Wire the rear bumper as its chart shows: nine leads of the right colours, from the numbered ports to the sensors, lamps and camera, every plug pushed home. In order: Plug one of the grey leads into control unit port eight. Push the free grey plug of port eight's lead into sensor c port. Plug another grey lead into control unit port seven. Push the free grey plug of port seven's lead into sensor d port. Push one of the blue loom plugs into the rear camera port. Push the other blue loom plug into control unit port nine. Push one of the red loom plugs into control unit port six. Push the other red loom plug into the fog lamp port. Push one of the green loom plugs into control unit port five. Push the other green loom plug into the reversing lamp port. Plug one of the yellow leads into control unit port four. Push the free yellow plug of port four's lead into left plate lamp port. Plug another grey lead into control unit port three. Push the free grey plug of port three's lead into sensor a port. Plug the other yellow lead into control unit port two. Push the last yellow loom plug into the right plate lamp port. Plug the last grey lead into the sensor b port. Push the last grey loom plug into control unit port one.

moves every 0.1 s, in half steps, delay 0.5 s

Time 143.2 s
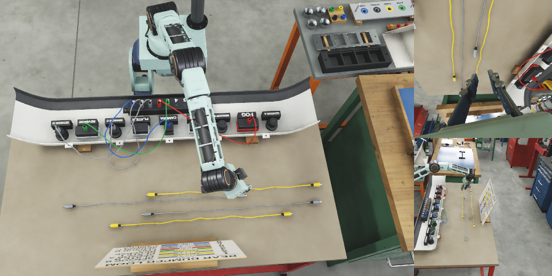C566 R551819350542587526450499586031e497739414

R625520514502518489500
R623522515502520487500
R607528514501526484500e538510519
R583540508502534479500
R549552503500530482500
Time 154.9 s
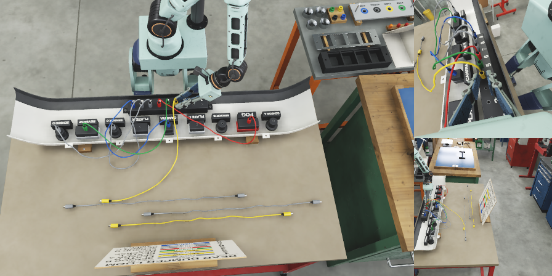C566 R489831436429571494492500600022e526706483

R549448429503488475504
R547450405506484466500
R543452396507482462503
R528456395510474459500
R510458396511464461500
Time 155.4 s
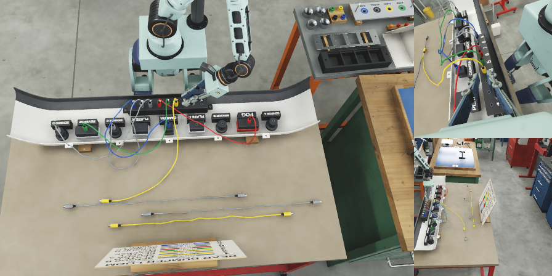C566 R499821433434575493490501599025e517701484

R490464404511456463500
R473474422514450469500
R459482437515446475500
R448486443516444477500
R441490450519444480500
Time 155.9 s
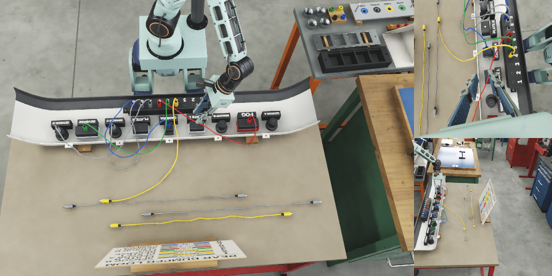C566 R508808405467594489468499595029e499694477

R439494457519444484500
R436496462520442488500e502522435
R432496464520442490500
R430498465521442492500
R430498465521442494500
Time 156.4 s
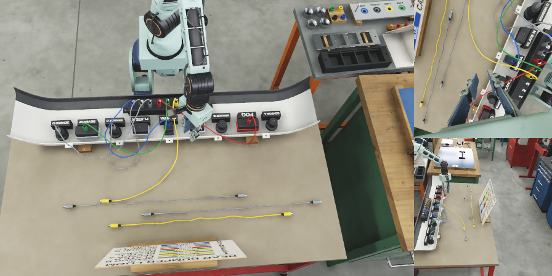C566 R498803389494600494431500572029e490693470

R428498465522442496500
R428498467522442498500
R430498467523442502500
R430498465523442504500
R430502465522442506500
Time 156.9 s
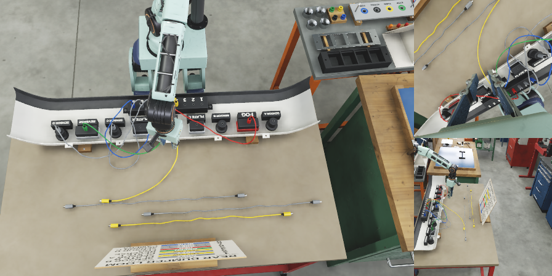C566 R480801378503599514403500526029e489700451

R432504464520442508500
R436508464519442513500
R439514461517442513500
R441520460515444515500
R443526460513442516500
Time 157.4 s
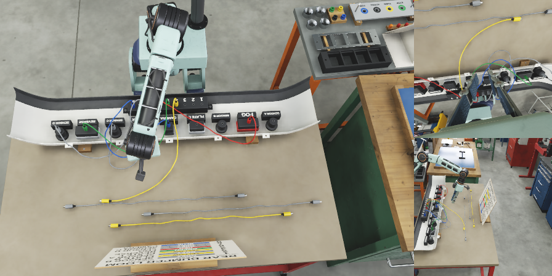C566 R461800368491594534404501471029e484714430

R451540457511440516500
R459552457509442517500e533518494
R468574453506440519500e540518496
R476590452503440518500e538520497
R481598455501446514500
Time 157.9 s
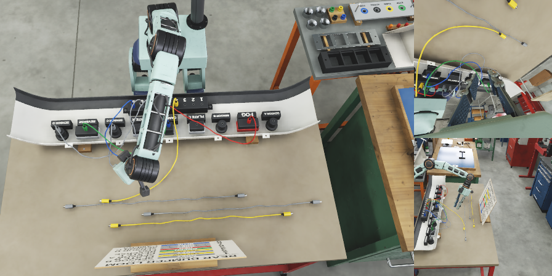C566 R443804358461585536433500426029e482727418

R482598461500454512500
R483588475500468508500
R484572489496484503500
R487548496496494501500
R492528500
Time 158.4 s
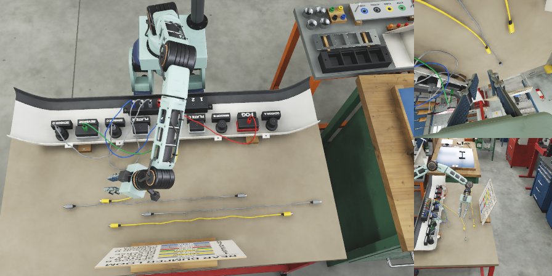C566 R432825344433573510485501401029e491736414

R498514500
hold
hold
hold
hold
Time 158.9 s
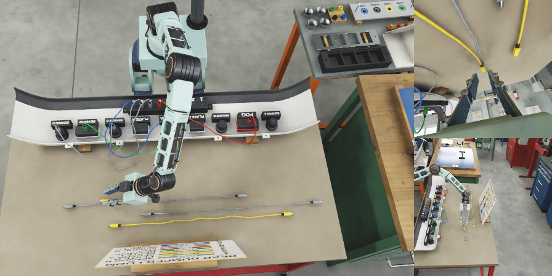C566 R428842341429570500501500400029e493743411

R498502498500500500497
R495506497500500498493
R493514497
R494518499
R496516499
R498510498502498500500
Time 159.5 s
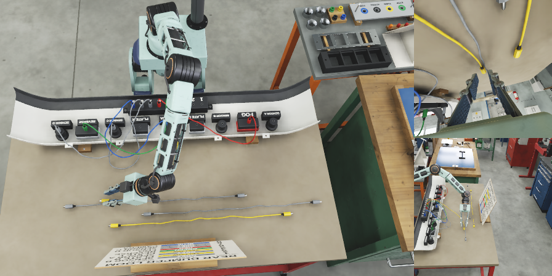C566 R428843341429570499501500400029e493743411

R498504500
R498502500500500500500
R500500500
hold
R500500500500500500478
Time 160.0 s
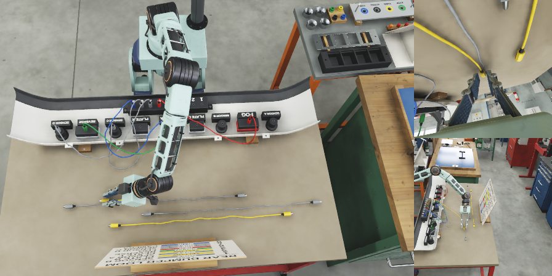C566 R427846340430571499501500400022e492746410

hold
R500500500
hold
hold
hold
hold
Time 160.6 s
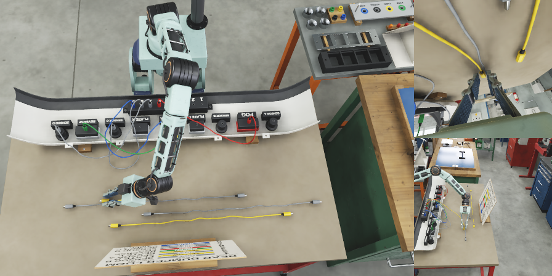C566 R427847340430571499501500400015e492746409

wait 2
Re487494498
Re477492498
R500496500e480490500
R504488501e488488502
R510472500
R516452501
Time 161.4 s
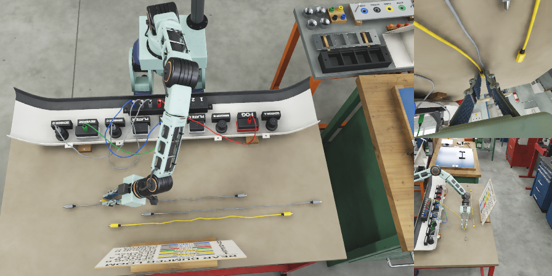C566 R427847340430571499501500400014e491745409

R520438500499508496500
R518438500499526486500
R516448501497540476500
R520464500496550468500
R527474501492554467500
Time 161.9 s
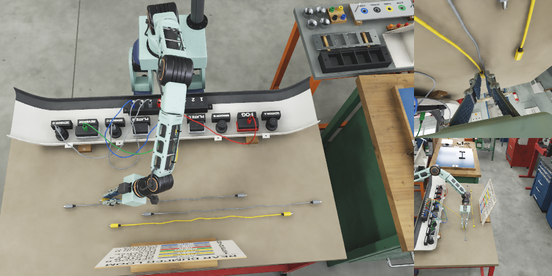C566 R428844340429571499501500400014e488742410

R537482501488554470500
R543482500486554470500
R547480499482554471500
R545482499479554474500
R549480499477554476500
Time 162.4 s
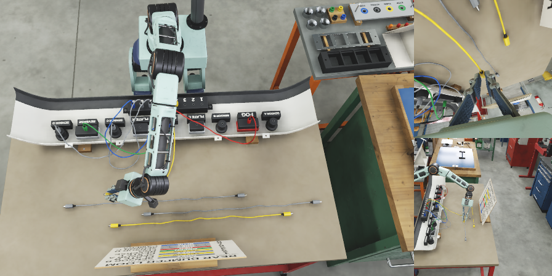C566 R433829340444581514475499403014e480739411

R548480497475554478500
R544480498474554481500
R545480501470552483500
R548480505469552488500
R551480510468552490500
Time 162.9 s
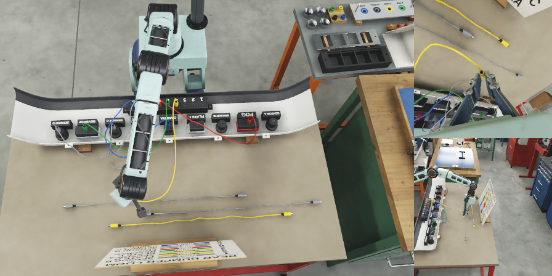C566 R445824340477595520431499428014e471738411

R550480519468552494500
R550480529467554498500
R555480540467552500500
R555482552470550504500
R553486563473548507500e560458588
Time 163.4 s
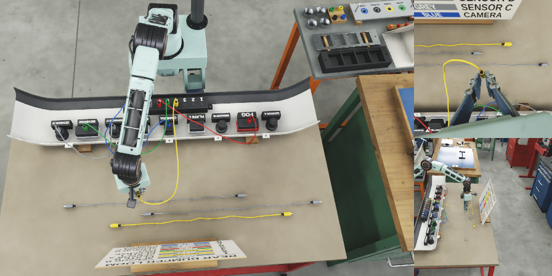C566 R458818340500600499404500471014e471721422

R552490567475544509500e553466583
R549490574479538508500e543474577
R548492580483534507500e534478573
R547496587485532507500e532484569
R545498593485530509500e527488566
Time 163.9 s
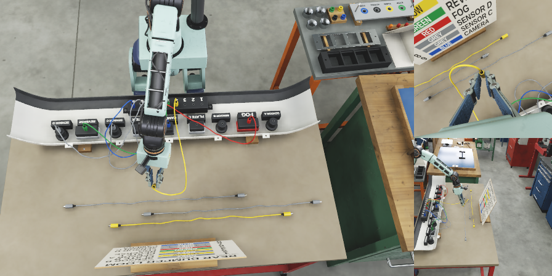C566 R472813349494595469402500520014e483702445

R546498601488528511500
R548496611488528511500
R547498617488528511500
R548500621488528512500
R548502621490530512500
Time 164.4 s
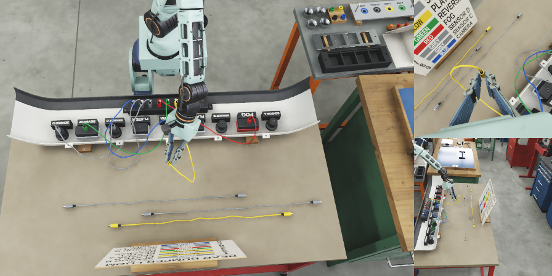C566 R486811373472586456416500555014e496694470

R544512614492528512500
R540528600494524509500e565522530
R527546564499516506500
R512560530
R503554507502502500500
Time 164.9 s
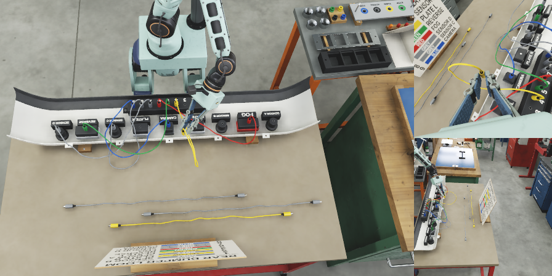C566 R497811401455577455430501572014e498693482

R500536502
R500520502
hold
hold
hold
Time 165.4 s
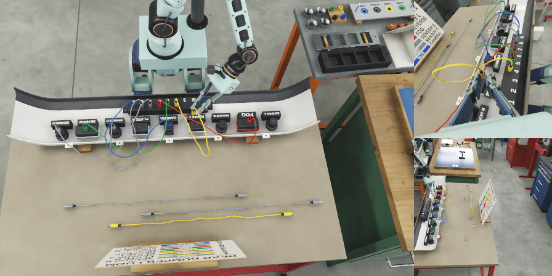C566 R506820422441570460444500583014e514699488

hold
hold
R500504500
R500510500
R500512500
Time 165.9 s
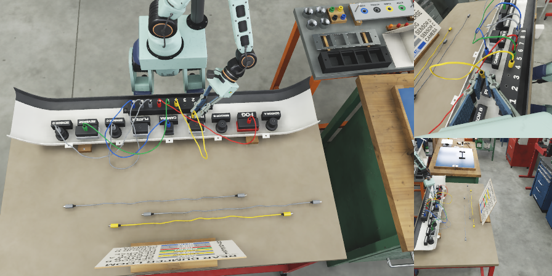C566 R506825422442571460444500583014e519701487

R502512498
R505508493
R509502486
R511500484
R511500484
R509500484
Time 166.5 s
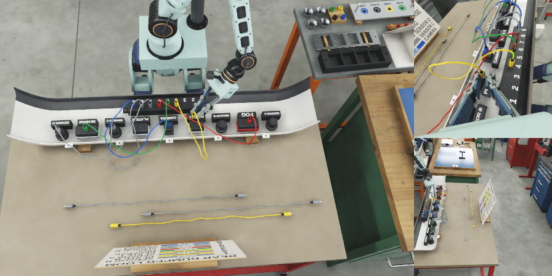C566 R506826422442571460444500583014e521703487

R509498484
R506498491
hold
R500500500
hold
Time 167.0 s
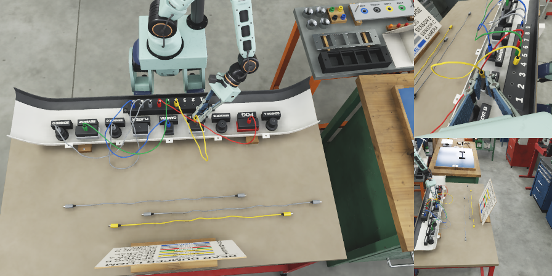C566 R508828418442571460444500583014e524705485

hold
hold
hold
hold
R500502500
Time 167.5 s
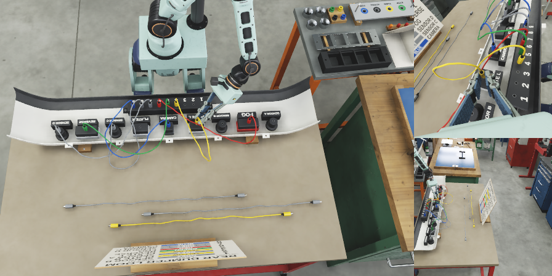C566 R509827416442571460444500583014e524705485

R500506500
R500510500
R500510500
R500510500
R500512500
R500514500
R500514500
R500516500
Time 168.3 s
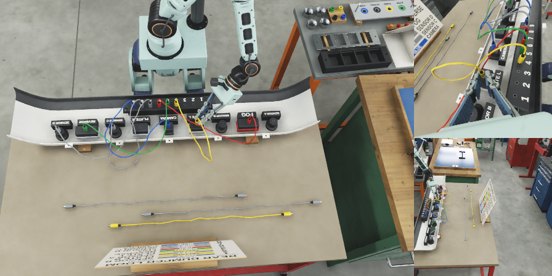C566 R509829416442571460444500583014e525706485

R498518500
R500518500
hold
hold
hold
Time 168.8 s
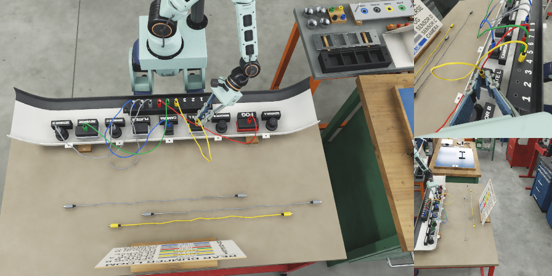C566 R509831416441570459444500583014e528708485

R500510498
R500502498
R500500498
R500502498502500498510
R500502500500500500508
hold
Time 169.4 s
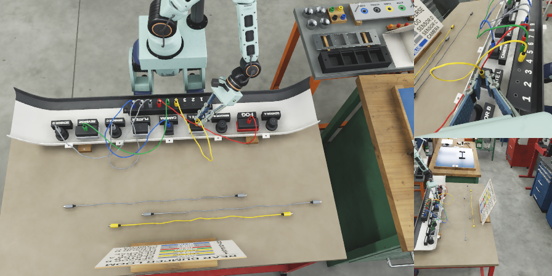C566 R509831417440569459444500583014e529708485

hold
hold
hold
R505494503
R512484508
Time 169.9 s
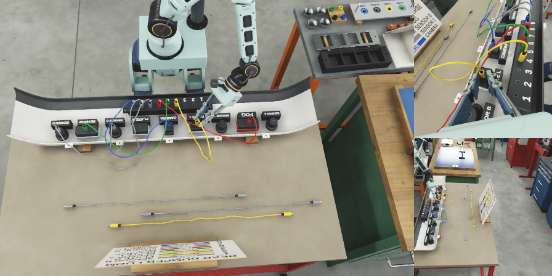C566 R509831416441570460444500583022e527708484

R523470516502500498500
R532454520503502495500
R529434513509506486500
R522422496515510475500
R518438454523516463500
R518466415528518456503
R523490390526518454500
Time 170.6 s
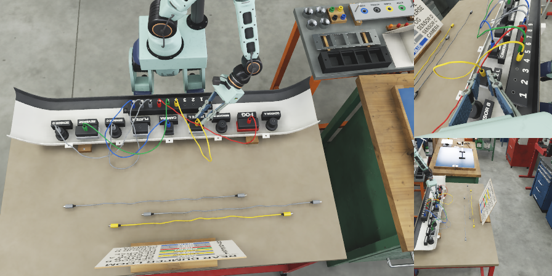C566 R513826419442571461444500583022e522703486

R523498379523518453504
R523502379521518451500
R523504379519518450500
R526508381516518446500
R528514382516518446503
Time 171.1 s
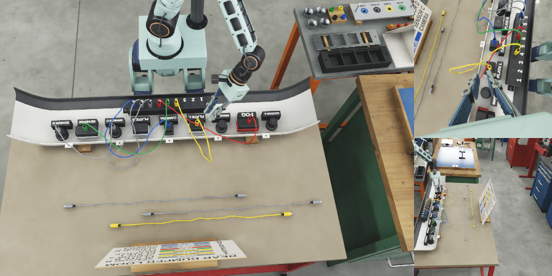C566 R519812411461590479453500588024e504695479

R530522384514520444500
R536534389513520442500
R539554407509518443500e459582394
R542576425508518447500
R541590449507518450500
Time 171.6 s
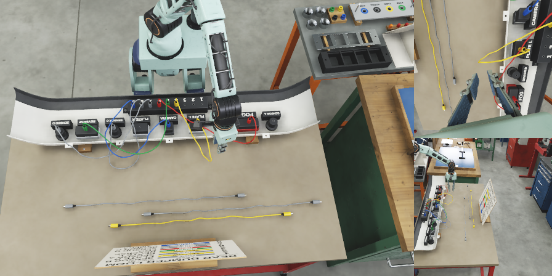C566 R526811379505600503469499595028e503703453

R534592467504516456500
R526582487501510471500
R523568502500504488500
R518550507
R511530504500502500500
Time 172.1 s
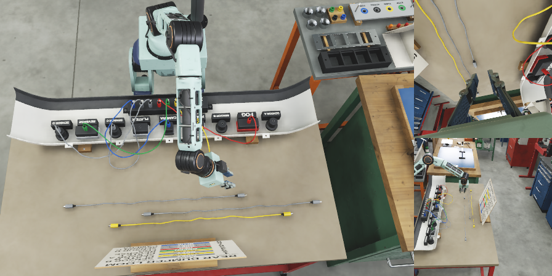C566 R536822351553584509484499599031e494724422

R505514503
R502506502
hold
hold
hold
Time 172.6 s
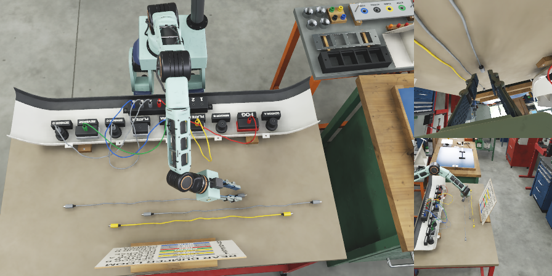C566 R543841347571570506492500600031e487740411

R504502501500500500497
R507506503500498502492
R511512502
R510516500500500500496
R508516500500500500500
R504512501
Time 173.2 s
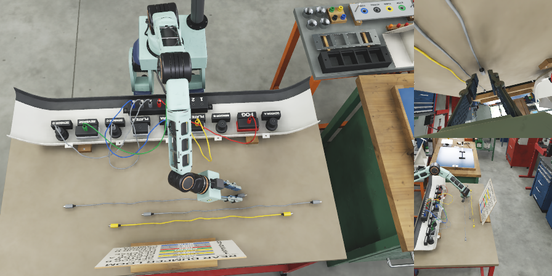C566 R544843347571570505492500600031e488740411

hold
hold
R500500500500500500479
hold
R500500500
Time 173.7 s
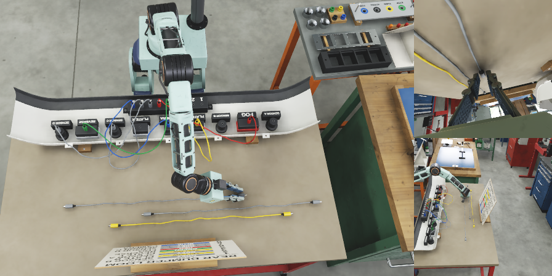C566 R546846347570571506491500600021e489743410

hold
hold
hold
R496490499
R492476500
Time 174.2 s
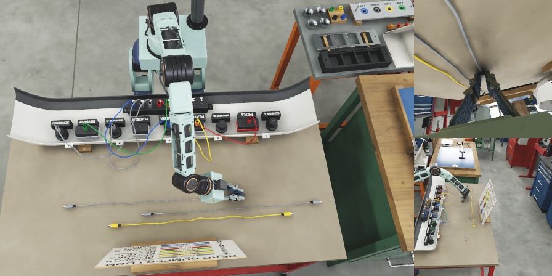C566 R546847347570571506491500600014e489743410

R484454499
R479434498501500504500
R478410502499500516500
R480400512496498533500
R475412541495498550500
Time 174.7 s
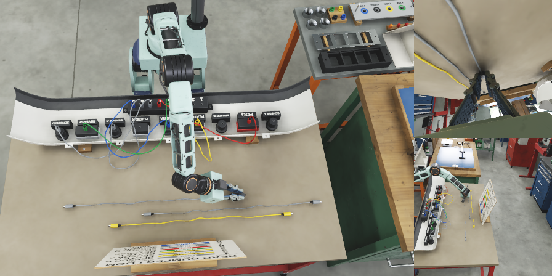C566 R546845347570571506491500600014e489742410

R467436570495500560500
R458448588494500564500
R452454597495500568500
R448460602497500568500
R449462606497500568500e554464608
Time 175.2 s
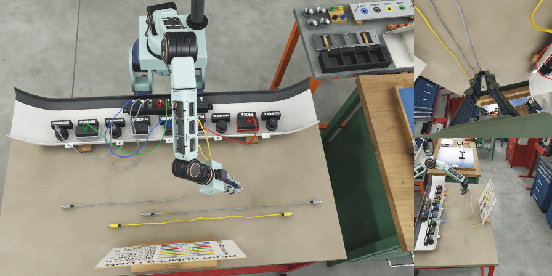C566 R540824349557582505491501600014e491727420

R446462610496500566500e543470604
R445466615495500560500
R442474619496502554500
R442480619499502545500
R442488621499500539500
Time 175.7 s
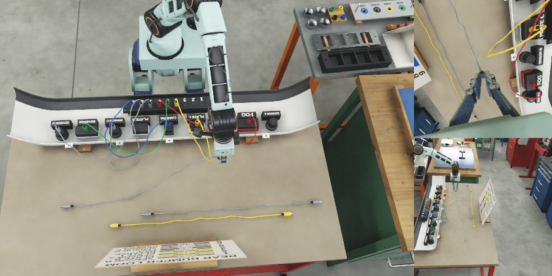C566 R527812374502600500492500600014e506707449

R444494621500500533500
R444500621499502529500
R445510617499502529500
R458540588499502529500
R476570554499502529500
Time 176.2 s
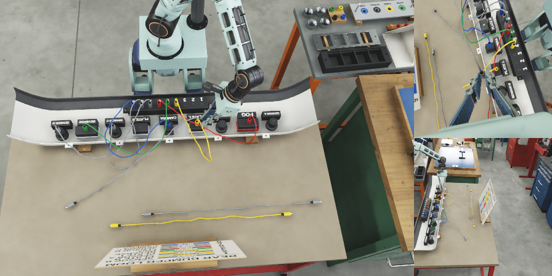C566 R512805406456590496492501600014e510698474

R491582526501502518500
R496572509501500506500
R496552501
R500532500
R502514502
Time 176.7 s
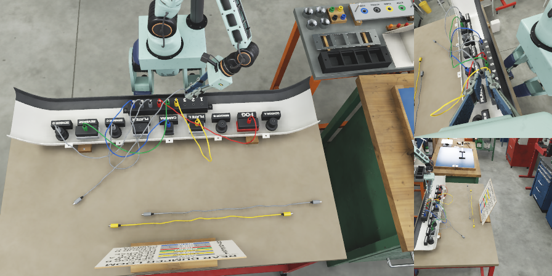C566 R498812435431573494492501600014e511697486

R500504500
hold
hold
hold
R500502502
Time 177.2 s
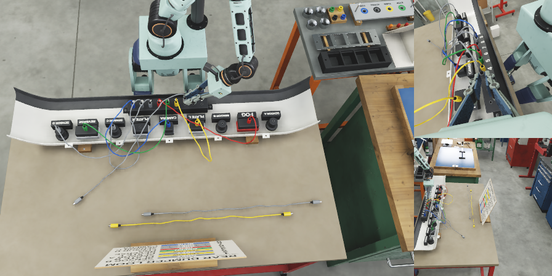C566 R498825436429570495492500600014e523704484

R499504504
R499506504
R500510502
R500512500
R500510500
R500510500
R500512500
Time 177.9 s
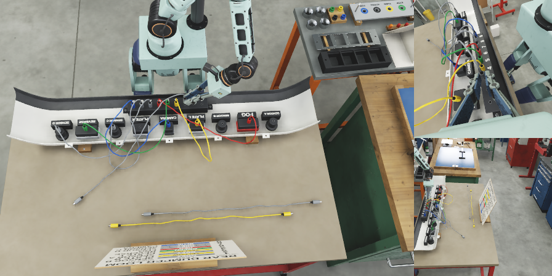C566 R498825436430571495492500600014e523704484

R500512500
R500512500
R500514500
R500516500
R500518500
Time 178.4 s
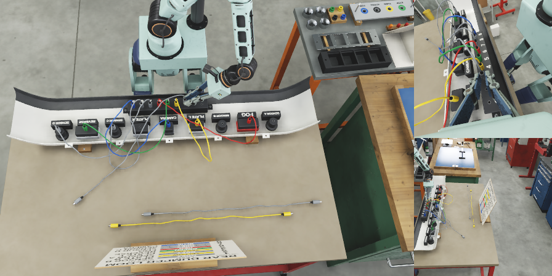C566 R498828436429571495492500600014e526706484

R500520500
R500520500
hold
hold
hold
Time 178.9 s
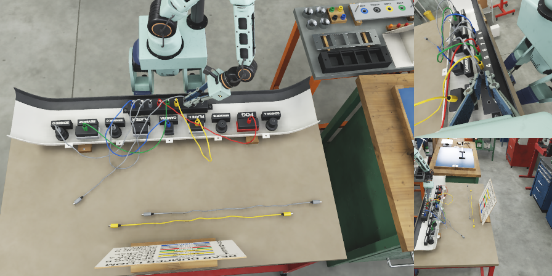C566 R498830436428570494492500600014e529708483

R498506500
R498500500
hold
R500500500500500498510
R500500500500500500508
hold
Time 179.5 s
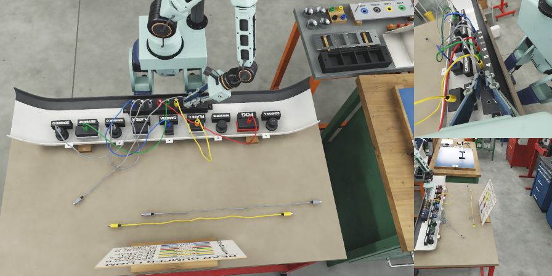C566 R498831436428569494492500600014e529709483

hold
hold
hold
R506492501
R516482501
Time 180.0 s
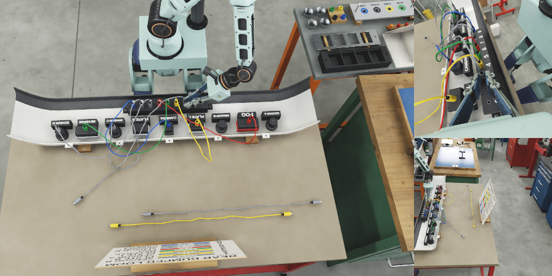C566 R498831436429570494492500600019e528708483

R533468500500500498500
R547456489501496494503
R551450458502486481500
R548450423506476470505
R546450401509470462500
R544454392510466457500
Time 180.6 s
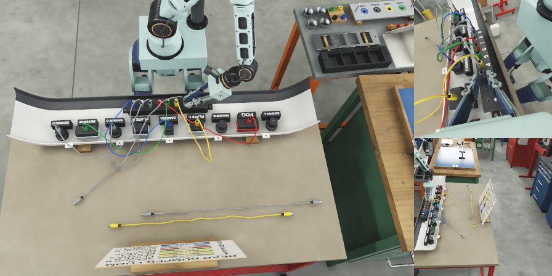C566 R499829436429571495492500600022e527707484

R532456392514462459500
R517462399517456462503
R496468407518450466500
R479476423517448472500
R461484434518444476500
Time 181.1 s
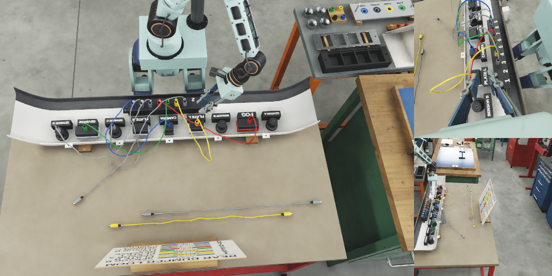C566 R512816422448584488476499597027e511698482

R450488440517440480500
R441494450518440486500
R435496458517440491500
R427500461517440493500
R422502466515440495500
